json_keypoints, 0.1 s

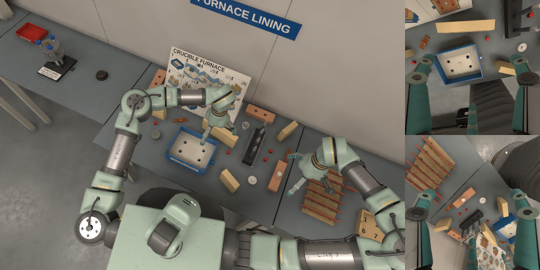R 338 -414 1089, 0 0 -100, 0 100 0, 142, tips 0 -82 147, 71 41 147, -71 41 147. L 499 -79 1032, 0 0 -100, 0 -100 0, 142, tips 0 82 147, 71 -41 147, -71 -41 147. Base. Camera -2 -57 1953, 45 2 -89, 16 -98 6
{"right": {"points": [338.3, -414.1, 1209.4, 337.8, -494.6, 1089.0, 337.9, -332.5, 1089.8], "thumb": [0.0, -81.8, 146.7], "index": [70.7, 40.8, 146.7], "middle": [-70.7, 40.8, 146.7]}, "left": {"points": [499.5, -79.0, 1152.5, 499.2, -159.7, 1032.2, 499.1, 2.4, 1032.8], "thumb": [0.0, 82.0, 146.6], "index": [71.1, -41.1, 146.5], "middle": [-71.1, -41.1, 146.5]}, "base": [0.0, 0.0, 0.000]}

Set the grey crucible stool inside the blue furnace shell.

{"right": {"points": [337.6, -412.9, 1210.0, 337.1, -493.6, 1089.8, 337.1, -331.5, 1090.3]}, "left": {"points": [499.3, -78.3, 1152.6, 498.9, -159.2, 1032.5, 498.9, 2.9, 1032.8]}, "base": [23.0, -16.3, -0.019]}
